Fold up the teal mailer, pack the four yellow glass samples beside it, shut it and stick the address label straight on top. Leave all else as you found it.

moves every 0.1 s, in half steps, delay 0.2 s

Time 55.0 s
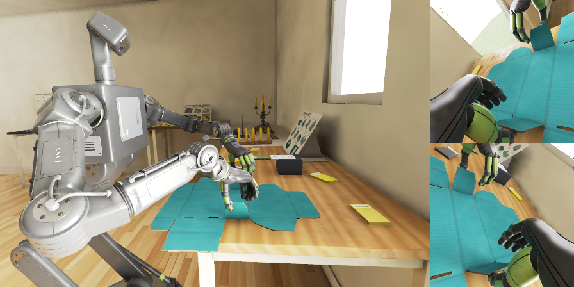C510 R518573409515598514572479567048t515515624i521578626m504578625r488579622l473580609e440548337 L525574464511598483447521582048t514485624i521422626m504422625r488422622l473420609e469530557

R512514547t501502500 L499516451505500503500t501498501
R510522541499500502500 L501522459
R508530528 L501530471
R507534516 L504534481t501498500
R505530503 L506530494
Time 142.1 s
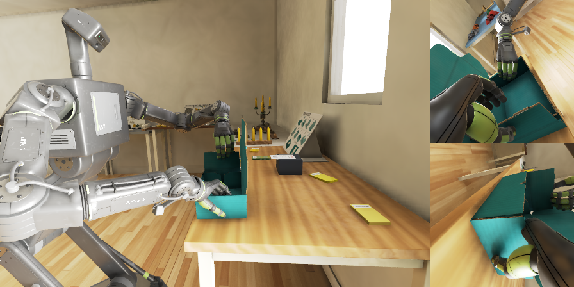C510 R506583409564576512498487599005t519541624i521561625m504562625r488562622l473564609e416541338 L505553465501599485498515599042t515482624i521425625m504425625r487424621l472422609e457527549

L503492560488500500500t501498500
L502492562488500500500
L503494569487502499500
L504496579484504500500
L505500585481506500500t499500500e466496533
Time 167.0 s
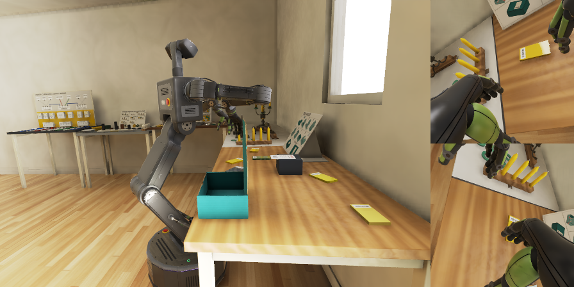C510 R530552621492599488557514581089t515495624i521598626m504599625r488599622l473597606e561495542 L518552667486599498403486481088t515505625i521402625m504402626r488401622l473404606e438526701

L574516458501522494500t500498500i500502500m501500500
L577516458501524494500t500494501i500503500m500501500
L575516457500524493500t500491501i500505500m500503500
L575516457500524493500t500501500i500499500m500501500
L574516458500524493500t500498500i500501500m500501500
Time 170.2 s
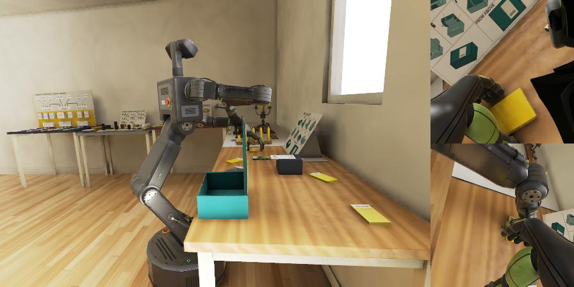C510 R530552621492599488557514581089t515495624i521598626m504599625r488599622l473597606e561495542 L569588641501600500406501534076t515499625i521408625m504407625r488407622l472406608e473534671

L497498501t501484499r500505500l500504501
Lt500486498i500507499m500506499r500505500l500504500
L498498499t500487498i500509499m500508499r500508500l500507500
L498492499t500488498i500512498m500508499r500509500l500508500
L497480501t501486498i500513499m500508500r500502500l500506500
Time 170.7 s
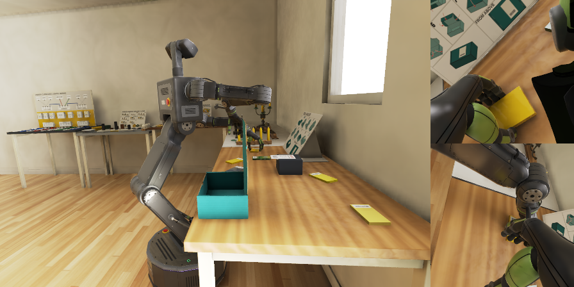C510 R530552621492599488557514581089t515495624i521598626m504599625r488599622l473597606e561495542 L569588641500600500406500534054t515485624i521416626m504416625r488416622l472415609e473534671

L497458501t501484498r500501499l500504500
L496446500m500505500r500501499
L497460501i499510499m500504499r500502500
hold
L498496499
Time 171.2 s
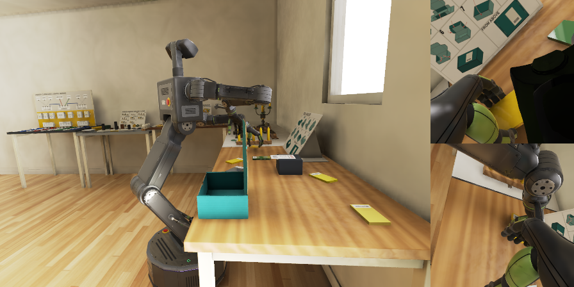C510 R530552621492599488557514581089t515495624i521598626m504599625r488599622l473597606e561495542 L568579641500600500406500534053t515486625i521418625m504418625r488419621l473422609e474532674

hold
R503498495t500501500i500499500m500499500r500497500l499500500 Lr500502500
R530498466501506498500t500506501i500498500m500498500
R559498437503510499500t500503500i500498500m500497500r500498500l500501500
R570498423503512499500t500506501i500498500
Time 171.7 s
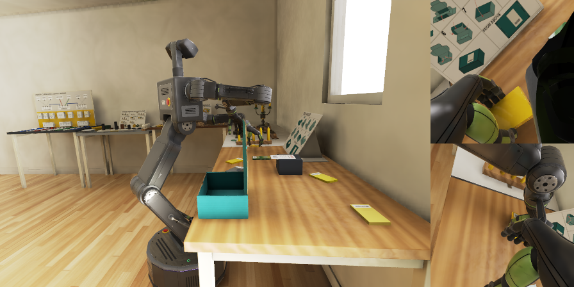C510 R533552618493599488558514580086t515496624i521597626m504598625r488597622l472595607e561495537 L568579641500600500406500534053t516486625i521418625m504418625r488420622l473422609e474531674

R571498421501512498500t500499500i500501500m500499500
R572498424501512498500i500500499e470480395
R571498426501512498500i500500499
R572498427501512498500i500499500
R571500426501512498500
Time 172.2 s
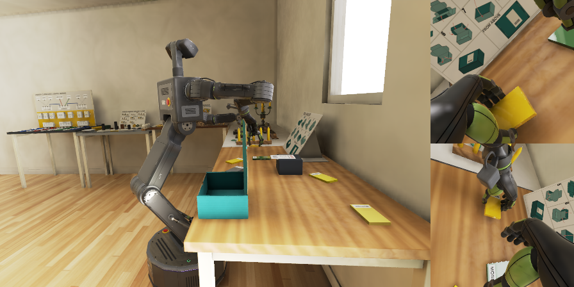C510 R554552597493599491567511573083t515498625i521596625m504596625r488597622l473597606e553491507 L569579641500600500406500534053t516486625i521418625m504418625r488420622l473422609e474531674

R571498426501512498500
R571498426501512498500
R572498424502512497500
R571498426502512497500
R572498424501512498500
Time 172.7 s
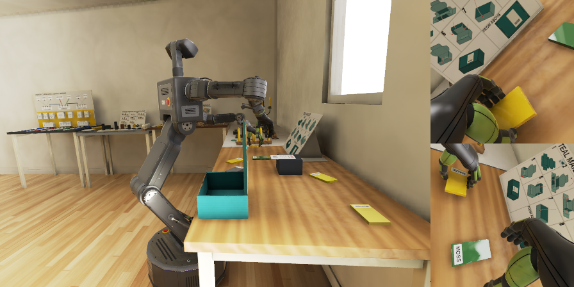C510 R574552576493600494575509565083t515498625i521596625m504596625r488597622l473597606e541489489 L569579641500600500406500534053t516486625i521418625m504418625r488420622l473422609e474531674

R573498425501512498500
R572498427502512497500
R571498426502512497500
R567500424502512497500
R565500420502512497500
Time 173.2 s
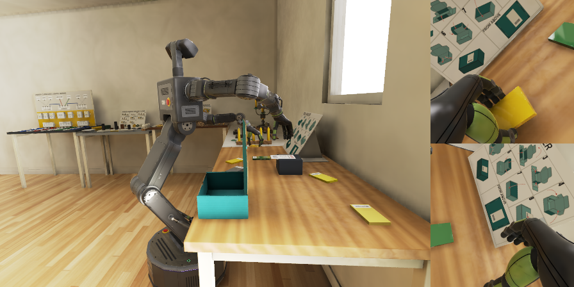C510 R595553554494600496582507556083t515498625i521596625m504596625r488597622l473597606e533487481 L569579641500600500406500534053t516486625i521418625m504418625r488420622l473422609e474531674

R557504413501512498500
R545508410499512497500
R532514405500512496500
R522518399502512497500
R514520399502512497500
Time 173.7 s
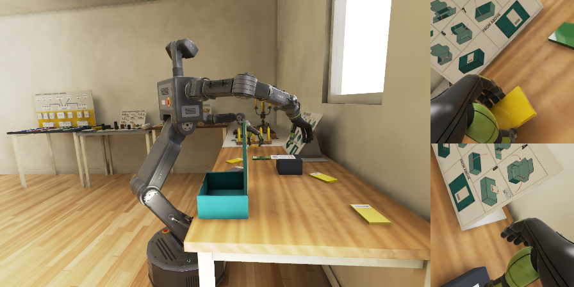C510 R610555529496600498588504547083t515498625i521596625m504596625r488597622l473597606e529487478 L569579641500600500406500534053t516486625i521418625m504418625r488420622l473422609e474531674

R512520400500512496500
R512520400499512497500
R510520399501512498500
R510520399502512497500
R510518406500512496500
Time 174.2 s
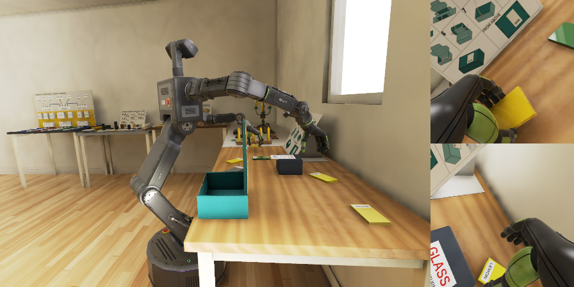C510 R615562501498600500593501536083t515498625i521596625m504596625r488597622l473597606e525485475 L568579641500600500406500534053t516486625i521418625m504418625r488420622l473422609e474531674

R505510445
R499502483
hold
hold
hold
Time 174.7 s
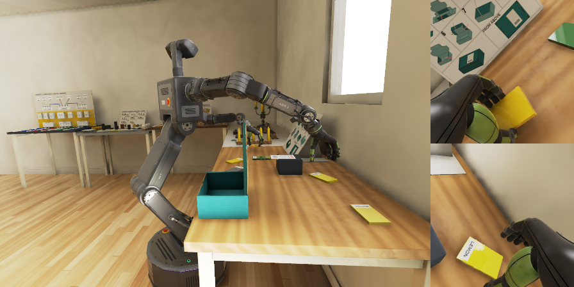C510 R617565487500600500595500531083t515498625i521596625m504596625r488597622l473597606e525486475 L569579641500600500406500534053t516486625i521418625m504418625r488420622l473422609e474531674

hold
R496496502
R495494504
Lm500505499r500503499
hold
hold
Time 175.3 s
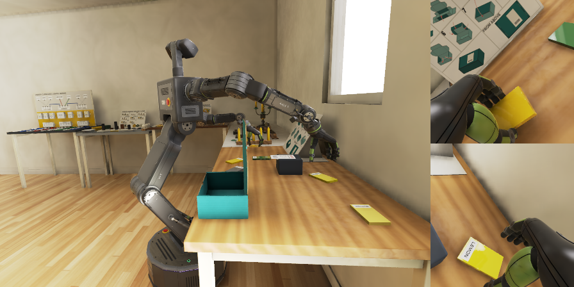C510 R616565488500600500595500531083t515498625i521596625m504596625r488597622l473597606e525486475 L568579641500600500406500534053t516486625i521418625m504418625r488420622l473422609e474531674

R502530508t500501500i500499500m500499500r500498500l500498501
R505566515500498500500t500506501i500496501m500498501
R507580519t500501500i500499500m500499500
R507572516500498500500t500506500i500496500m500498500
R501550510t500510501i500495501m500497500
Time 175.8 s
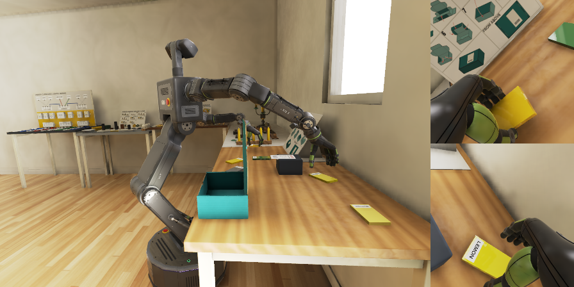C510 R618577490500600500595500532078t515501625i521593626m504595626r488595621l473595607e531490480 L568579641500600500406500534053t516487625i521418625m504418625r488421621l473422609e474531674

R498530503t500499499i500501500m500499500
R497520501t500495499
R496518500m500501500
R495512501
R495512501m500502501
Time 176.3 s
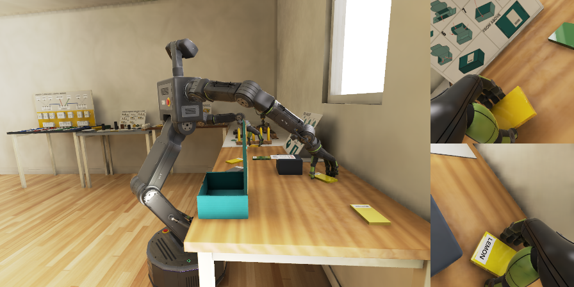C510 R619586491501600501595499532077t515501624i521593626m504593625r488595622l473595607e535495484 L568579641500600500406500534053t516487625i521418625m504418625r488421621l473422609e474531674

hold
hold
R495504501t500501500i500501499m500500501r500498500l500498501 Lt499483498
R495500501t500507501i500498500m500498501r500493500l500495502
R496498502t500514501i500494501m500495501l500495502
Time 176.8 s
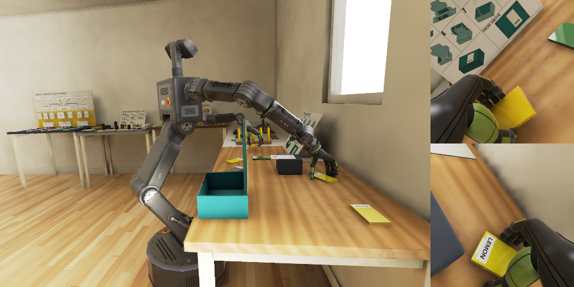C510 R619586491502600501595498532078t515500624i521594626m504593625r488594621l473595607e535495483 L568579641500600500406500534053t516487625i521418625m504418625r488421621l473422609e474531674

Rt501519500i500491501m500494500r500495500l500496501
Rt501515499i500492500m500494500r500497500l500497501
Rt501511499i500491500m500493500r500496500l500496500
Rt500511498i500488499m500491500r500492500l500493500 Lt501483497
Rt500511497i500488499m500490499r500498500l500493500
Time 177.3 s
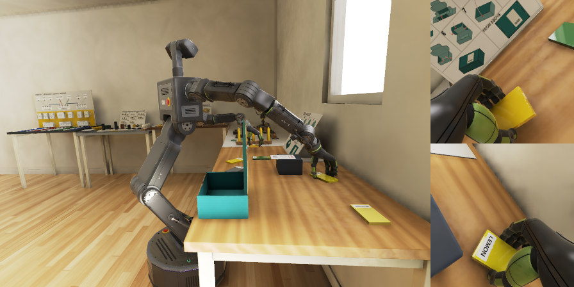C510 R619586491501600501595499532055t516517625i521587626m504587625r488587621l473588609e535494483 L568579641500600500406500534053t515486625i521419625m504418625r488421621l473422609e474531674

Rt500513497r500498500l499495500
Rt500515497m500492499l499496500
R495492501t500516498m500492500l500497500
R495482501i499490500
R497460501
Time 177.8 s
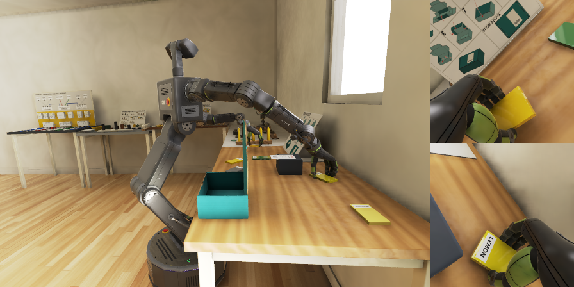C510 R619586491500600500595500532053t516516624i521584625m504584625r488584622l472579609e535494483 L569579641500600500406500534053t515486624i521418625m504418625r488421621l473422609e474531674

R497446501r500498500
R497458501
hold
R497494501i500491499r500498500
Lt502483498
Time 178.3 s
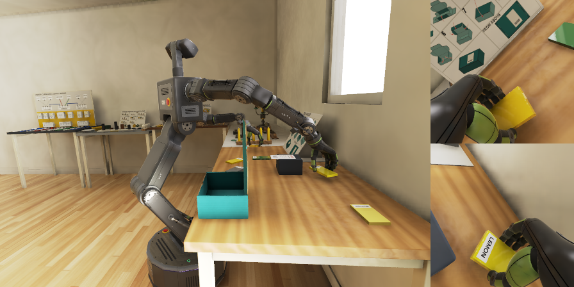C510 R619578491500600500595500533053t515516624i521584626m504584626r488583622l473578609e532490480 L568579641500600500406500534053t515486624i521418625m504418625r488421621l473422609e474531674

R496488502 L497488501
R497450505 L495452501
R496410511 L490414501
R493400531499492502500 L473400502502494501500
R491408550498484503500 L453406504502488504500
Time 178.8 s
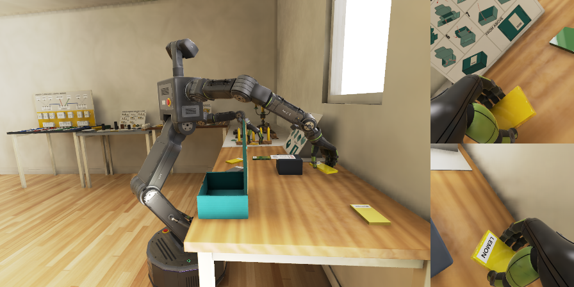C510 R619568492500600500595500533053t515515624i521583625m504583626r488582622l473578609e528487477 L568570641500600500406500534053t516486624i521418625m504418625r488421621l473422609e474529677

R489426573498476503500 L433424506501482505500
R489440587499472506500 L419438507500476507500
R490448594498472508500 L411446507500476507500
R488450593497472505500 L409450508500476507500
R488448593497470505500 L406450509500474507500
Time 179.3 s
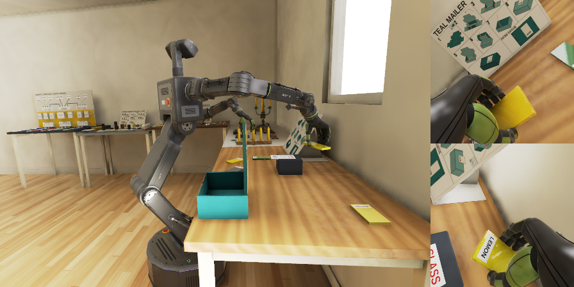C510 R616549512495600498585505552053t515515624i521583625m504583626r488582622l473578609e528486477 L550549642496600501401496516053t516486624i521418625m504418625r488421621l473422609e467526686

R486448592497470505500 L407450507500474507500
R485448594497470505500 L409450508499474509500e484482523
R487448595495472504500 L409450508499474509500e486466531
R488448593495472504500 L408450510499474509500e484444542
R488452586496474502500e541492544 L413454508499478509500e485430545
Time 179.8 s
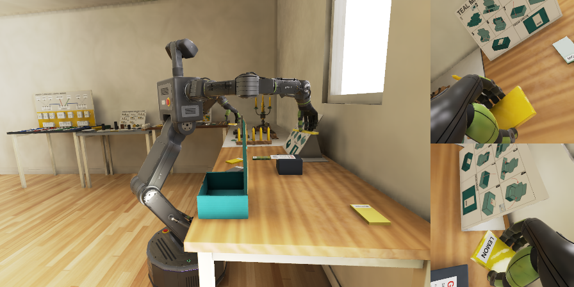C510 R613536538492599492567511574053t515515624i521583625m504583626r488582622l473578609e537487485 L525536644491600499401490492053t516486624i521418625m504418625r488421621l473422609e460522694

R491468553497484501500 L445470506500486507500t499483497m501506498e492450528
R494488517 L480490502
hold
R499498497502500501500
R498496499
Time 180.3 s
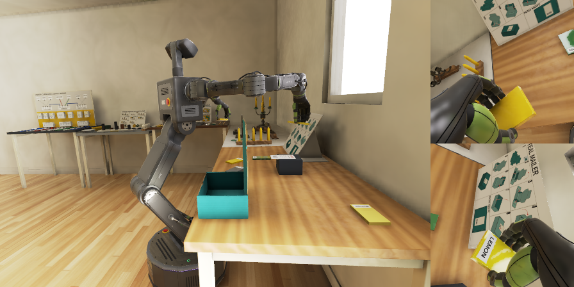C510 R612530550492599489557514581053t515515624i521583625m504583626r488582622l473578609e543486491 L513530646487599498403486481053t515486624i521418625m504418625r488421621l473422609e457512700

hold
hold
Lt501483498m500506499
L496496500
L495496501
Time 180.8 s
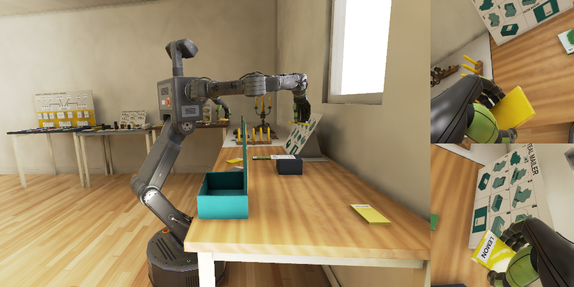C510 R612530550492599489557514581053t515515624i521583625m504583626r488582622l473578609e543486491 L513530646486599498403486481053t515486624i521418625m504418625r488421621l473422609e457512700

hold
hold
hold
B499498498
B496493491
B492486481
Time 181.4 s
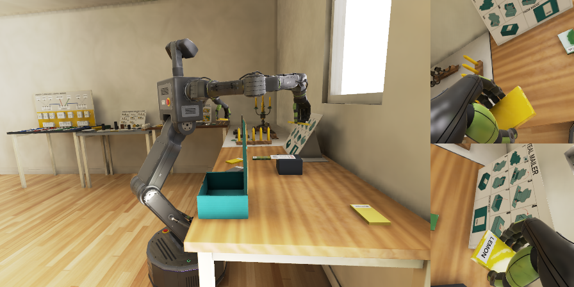C510 R612530549492599489557514581053t515515624i521583625m504583626r488582622l473578609e543486490 L513530646486599498403486481053t515486624i521418625m504418625r488421621l473422609e457512700

B487478472
B482471462
Ri500492500m500492498 B478465454
B475459446
B471454440
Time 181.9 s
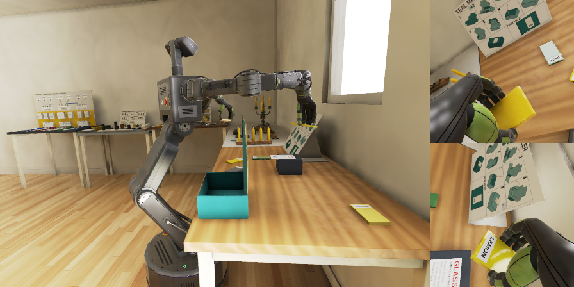C510 R606530514490599490566514574053t515515624i521584625m504583626r488582622l473578609e530486463 L520530622486599499401486493053t515486624i521418625m504418625r488421621l473422609e472512682

B469451435
B466448431
B464446427
B464445426
B463443424
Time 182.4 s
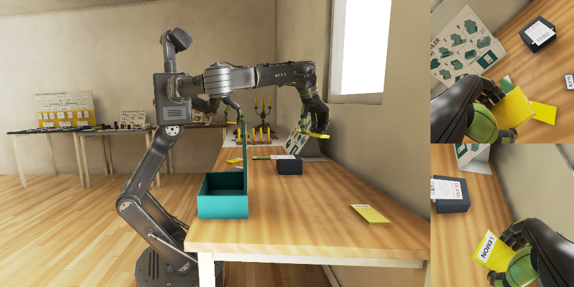C510 R582530442488599493583514555053t516515624i521584626m504583626r488582622l473578609e495486413 L525530568486599503403486518053t515486624i521418625m504418625r488421621l473422609e494512639

B464444425
B465447428
L499498506 B466449431
Lt502483498 B469453437
B473457443
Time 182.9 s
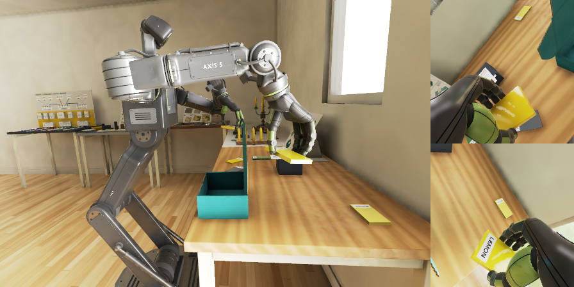C510 R534530373487599497595514529053t516515624i521584626m504583626r488582622l473578609e443486369 L515530510488599507412486545053t515486624i521418625m504418625r488421621l473422609e505512588

B476461449
B480468457
B484474465
B489480475
B494488485
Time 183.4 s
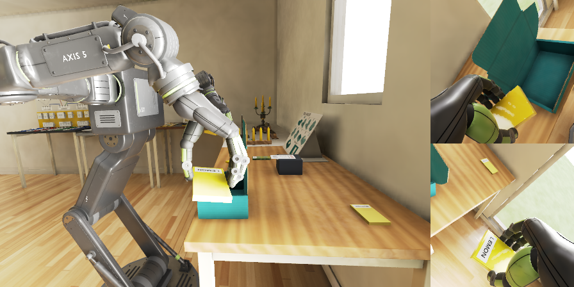C510 R493530336487599499598513511053t516515624i521584626m504583626r488582622l473578609e403486349 L500530474489599509421486560053t516486624i521418625m504418625r488422621l473422609e504512553

B497495494
R501496505
hold
hold
hold
